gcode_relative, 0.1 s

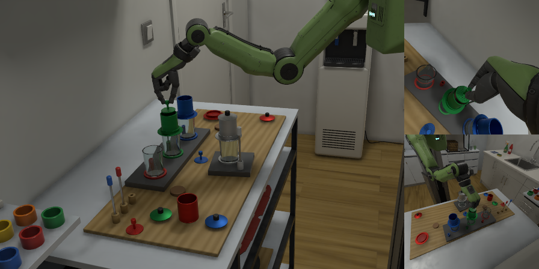R 660 -218 215, 0 0 -100, 98 -18 0, 0, tips 15 36 125, 16 58 126, 7 44 67, -10 41 59. Base. Camera 673 1111 709, -8 -90 -42, -99 11 -6

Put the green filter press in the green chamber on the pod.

G91 G1 X0.0 Y-0.1 Z-2.3 A0.0 B0.0 C0.0 S0.0
